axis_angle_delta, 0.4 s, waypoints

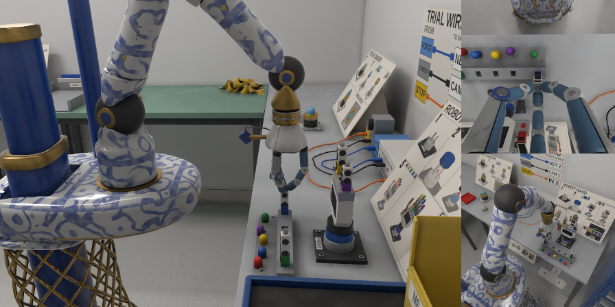R 442 -59 898, 1 0 -100, 56 83 1, 8, tips 0 -14 147, 12 7 147, -8 4 146. Base. Camera 378 -903 1311, -7 93 -37, 100 6 -4

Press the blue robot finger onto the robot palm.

position: 0.0 -0.1 2.0; gripper: 0.0; thumb: 0.0 0.8 -0.3; index: -1.1 -0.7 -0.6; middle: 0.8 -0.4 -0.5
base: 0.0 0.0 0.0
